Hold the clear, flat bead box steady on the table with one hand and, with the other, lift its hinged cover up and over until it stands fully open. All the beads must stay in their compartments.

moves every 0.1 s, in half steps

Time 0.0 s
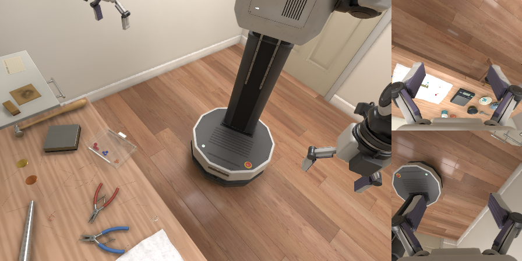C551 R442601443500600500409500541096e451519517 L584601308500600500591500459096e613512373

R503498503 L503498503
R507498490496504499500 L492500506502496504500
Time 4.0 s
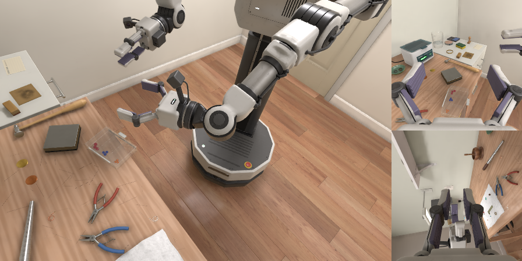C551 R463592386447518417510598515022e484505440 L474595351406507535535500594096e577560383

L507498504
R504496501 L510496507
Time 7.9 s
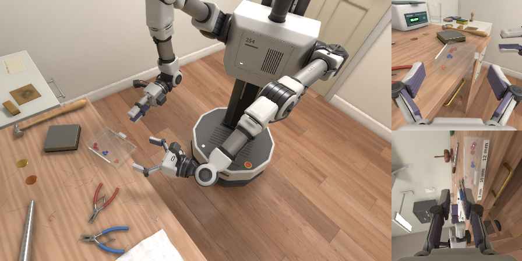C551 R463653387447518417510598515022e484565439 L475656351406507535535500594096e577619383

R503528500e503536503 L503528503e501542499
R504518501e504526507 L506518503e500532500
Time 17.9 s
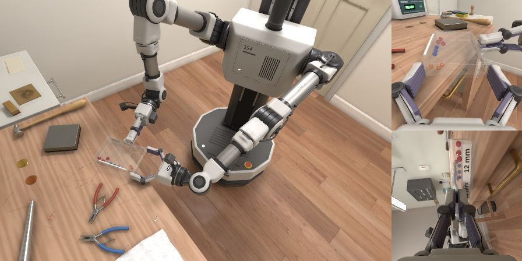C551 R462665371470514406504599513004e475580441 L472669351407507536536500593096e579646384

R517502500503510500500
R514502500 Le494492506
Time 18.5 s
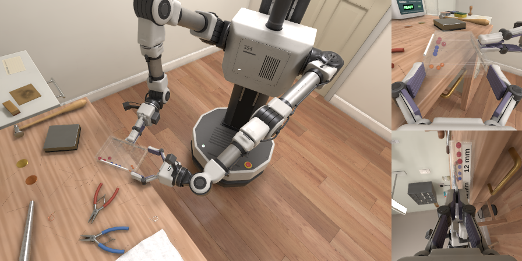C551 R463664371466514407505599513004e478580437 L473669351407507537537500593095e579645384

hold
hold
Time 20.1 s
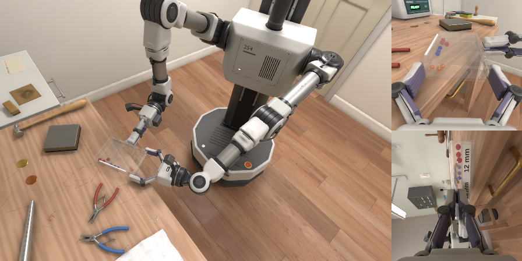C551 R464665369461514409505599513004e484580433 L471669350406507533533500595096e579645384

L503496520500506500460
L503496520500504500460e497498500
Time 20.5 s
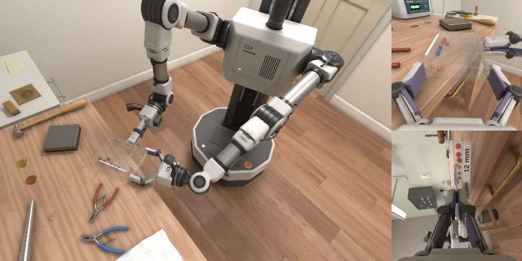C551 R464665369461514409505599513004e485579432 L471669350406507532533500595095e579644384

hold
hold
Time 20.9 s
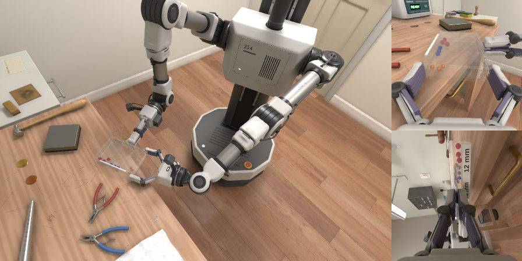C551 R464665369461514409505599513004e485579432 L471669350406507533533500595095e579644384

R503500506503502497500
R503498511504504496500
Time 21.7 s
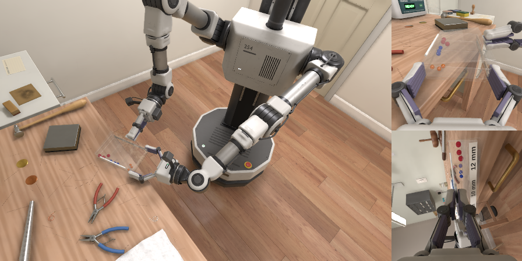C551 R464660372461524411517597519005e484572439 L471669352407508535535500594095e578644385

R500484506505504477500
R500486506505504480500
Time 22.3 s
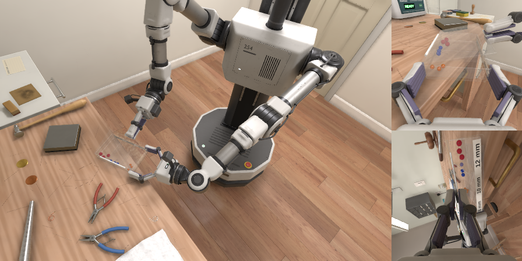C551 R463658372462529412524595521005e485567443 L470668352407508535535500594095e578644385

hold
R500494500510498504500
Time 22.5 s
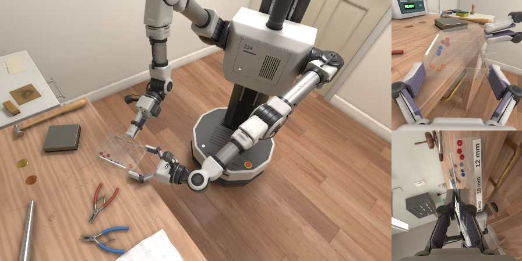C551 R463658372462529412524595521005e485567443 L470668352407508535535500594095e578644385

R500484492520492514524
R497462483526492511500
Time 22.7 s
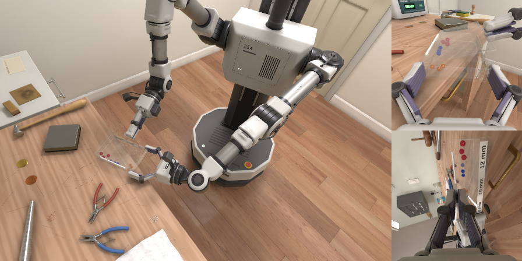C551 R463656371463534413516594530009e486565444 L471669352407508535535500594095e578644385

R494442475524494501500
R492432470521498495500 L507496504
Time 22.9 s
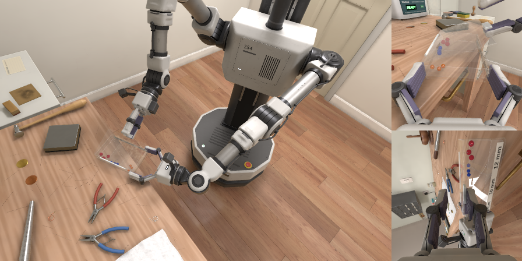C551 R462650368465541416516591538030e489559448 L471669352406507535535500594095e578645385

R489438471518500493500
R485448464513500495500
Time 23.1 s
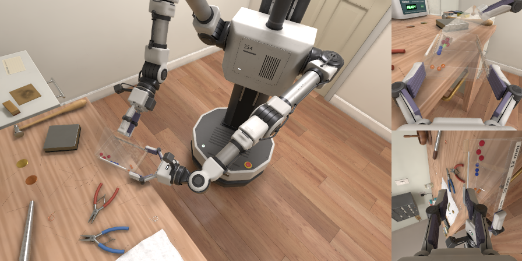C551 R461645365466547419518588543030e493555451 L471669352406507534534500594095e578644384

R485454458
R483460454 L507496504
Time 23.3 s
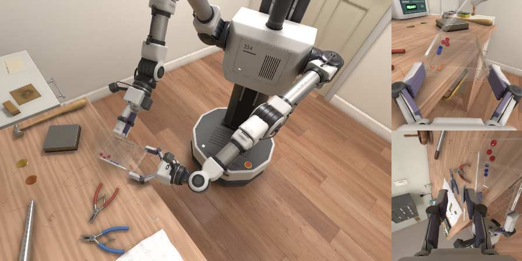C551 R459640360466548419518588545030e495554452 L471669352406507534534500594095e578643384

R482464449
R481474448
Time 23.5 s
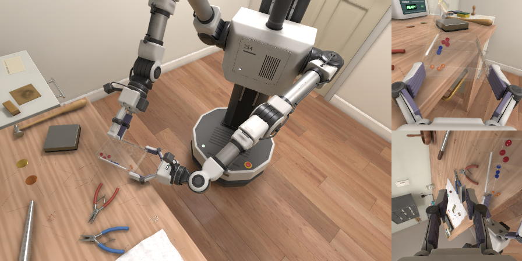C551 R457637355466548419518588545030e496554450 L471669352406507534535500594095e578643384

R479482447
R479490447
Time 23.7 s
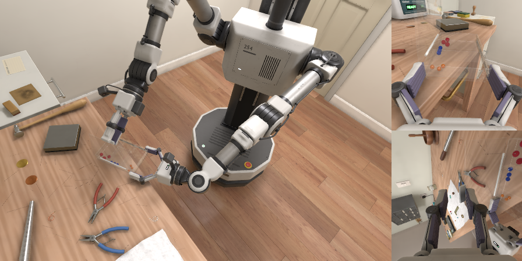C551 R454636349466548419518588545030e496556448 L471669351406507534534500594095e578642384

R479496447
R482504452
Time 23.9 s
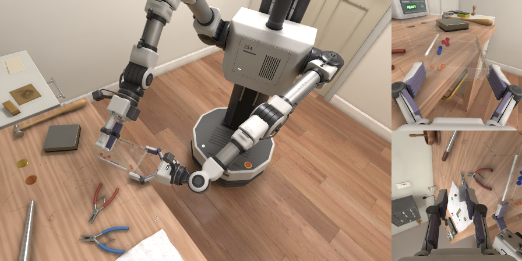C551 R452636344466548419518588545030e496558444 L471669351406507534534500594095e578642384

R485508458
R489508468
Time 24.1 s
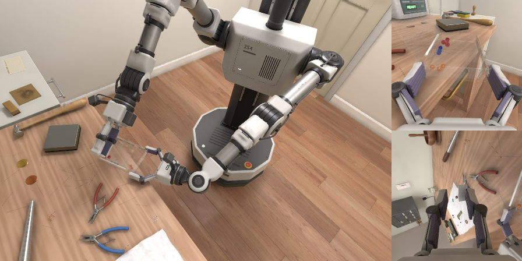C551 R450637339466548419518588545030e496561441 L471669351406507534534500594095e578642384

R492506476
R497504486
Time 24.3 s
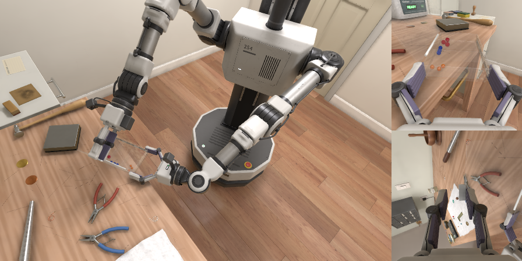C551 R449638337466548419518588545030e495564439 L471669351406507534534499594095e578642384

R498504490
hold
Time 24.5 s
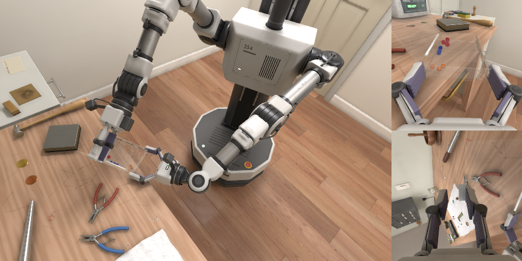C551 R449638337466548419518588545030e495564438 L471669351406507534534498594095e578642384

hold
hold
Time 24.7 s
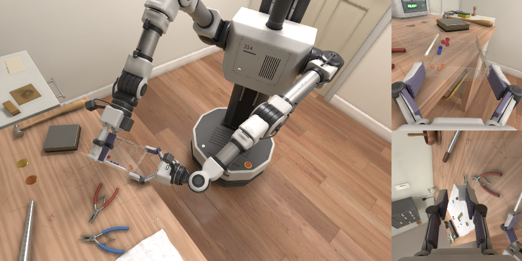C551 R449638337466548419518588545030e495564438 L471669351406507534534498594095e578642384

R503498506
R510496518497502500514
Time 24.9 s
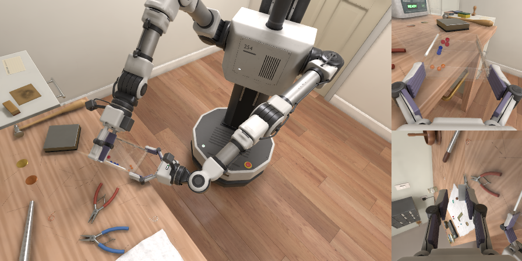C551 R449638337466548419518588545030e495564438 L471669351406507534534499594095e578642384

R525500543493502502500
R540506566489500506500
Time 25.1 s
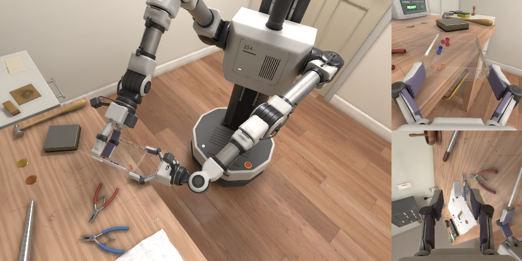C551 R452639342465546418518589542044e496562440 L471669351406507534535500594095e578642384

R553516584483500509500
R558530592480500509500
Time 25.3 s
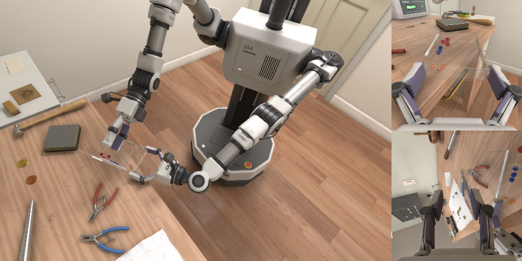C551 R457641350464539415515592536044e497559443 L471669352406507535535500594095e578642384

R563544593478500509500
R561554589478500509500
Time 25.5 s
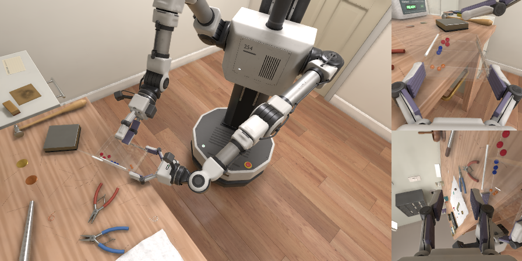C551 R463645360463532413512595529044e497558444 L471669352406507535535500594095e578642384

R555568578478500509500
R547578564480498509500
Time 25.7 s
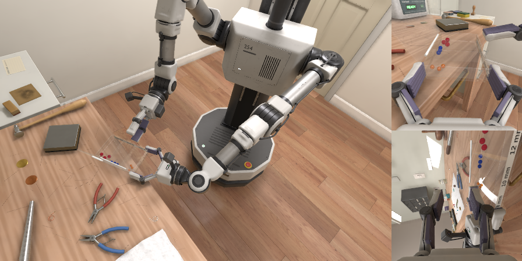C551 R468652367462524411510597522044e496562440 L471669352406507534535500594095e578642384

R533584543486498506500
R519578521492500503500
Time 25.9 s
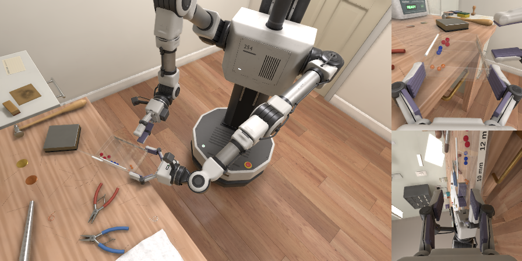C551 R471660371462520410508598518044e494570434 L471669352406507534534500594095e578642384

R506562500496500502500
R497540486
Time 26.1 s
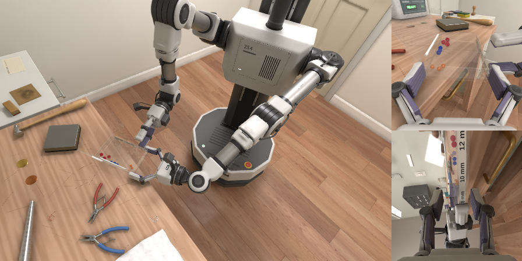C551 R471666370462518409507598517044e492577429 L471669351406507534535500594095e578642384

R492518479
R495508479 L506496506
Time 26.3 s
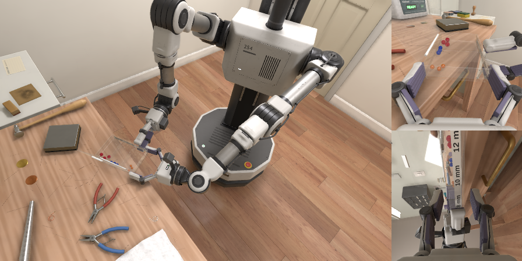C551 R470668368462518409507598517044e492580427 L471669351406507534534500594095e578642384

R497502486
hold
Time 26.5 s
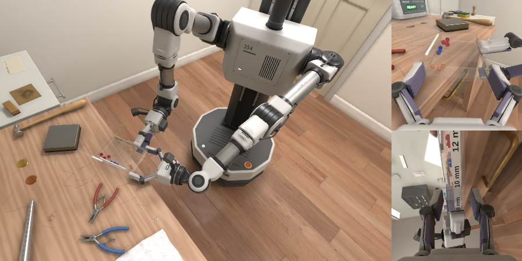C551 R470669366462518409507598517044e492580426 L471669352406507534534500594095e578643384

R501498501
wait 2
R501496501500500500489
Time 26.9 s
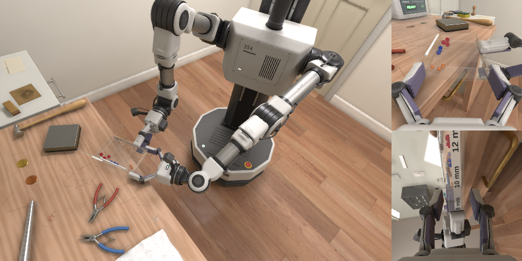C551 R470669366462519409507598517044e492580427 L471669352406507534534500594095e578643384

R501496501500500500477
hold
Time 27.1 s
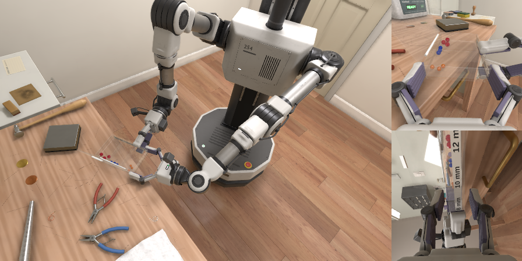C551 R470668366462519409507598517033e492580427 L471669352406507534534500594095e578643384

hold
hold
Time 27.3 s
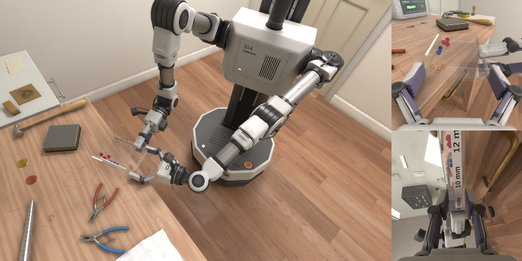C551 R470668366462519409507598517027e492580427 L471669352406507534534500594095e578643384

L507496504500500500510
R503498500500500500493
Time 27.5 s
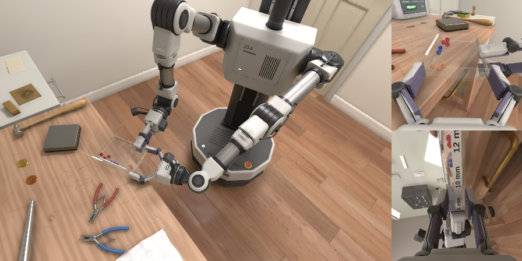C551 R470668366462519409507598517026e492580427 L471669352406507534534500594096e578643384

R501498501500500500504
R500498503
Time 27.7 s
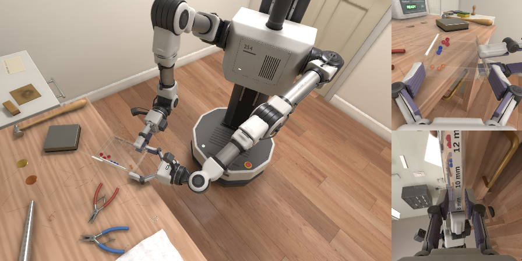C551 R470668366462519409507598517026e492580427 L471669352406507534535500594096e578643384

R497498503
R490498504
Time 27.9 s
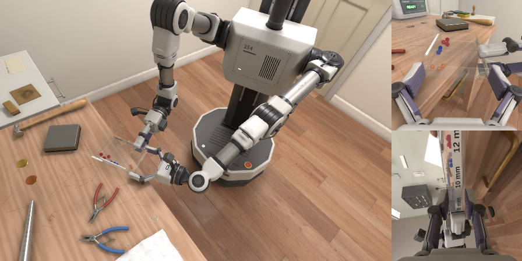C551 R469668366462518409507598517026e492580427 L471669352406507534534500594096e578643384

R485498507500500500500
R483498509500502500500
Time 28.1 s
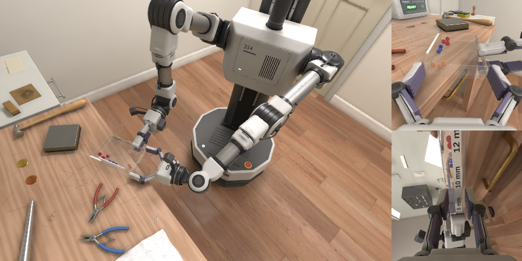C551 R468668367462518409507598517026e489580428 L471669351406507534534500594096e578643384

R482498510500508500500
R482498507500514500500
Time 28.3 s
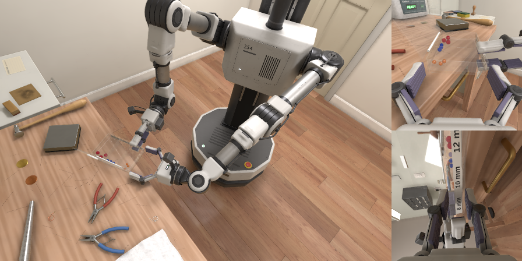C551 R466668368461518410507598517026e488580429 L471669352406507534535500594096e578643384

R482498505500518500500
R483498503500518500500
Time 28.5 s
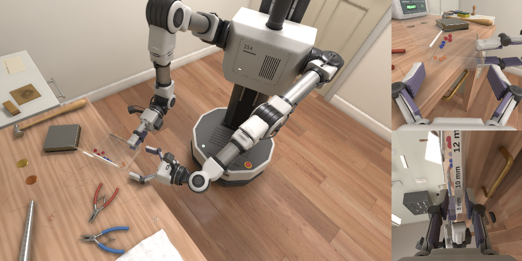C551 R464668368456518412508598516026e489580428 L471669351406507534535500594096e578643384

R485498505500518500500
R487498505500514500500
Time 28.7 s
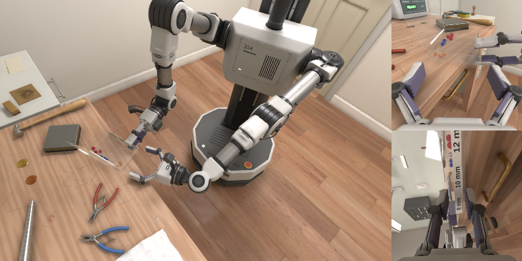C551 R462668369450518415509598516026e491580427 L471669351406507534534500594096e578643384

R492498503500510500500
hold
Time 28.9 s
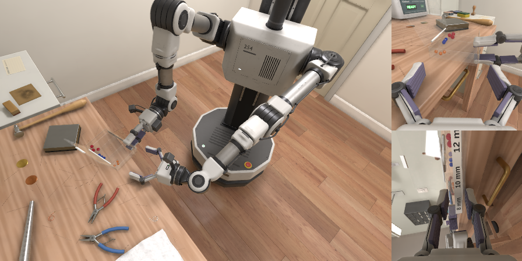C551 R461668369447518417510598516026e492581427 L471669351406507534535500594096e578643384

hold
hold
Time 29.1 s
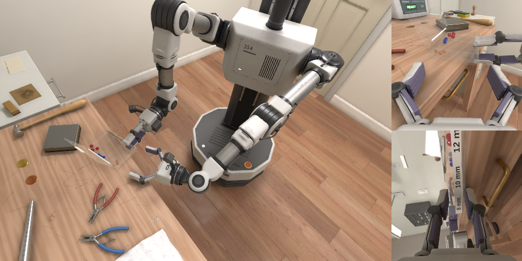C551 R460668369447518417510598516026e492581426 L471669352406507534535500594096e578643384

R501498501500500500518
hold
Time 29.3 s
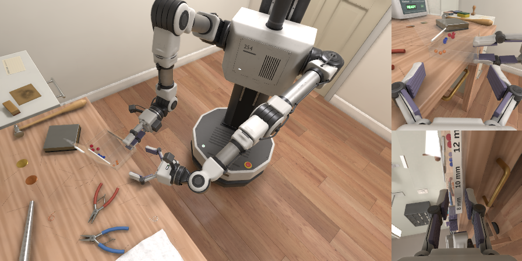C551 R460668369447518417510598516029e492581427 L471669352406507534535500594096e578643384

hold
R503496500 L506496506
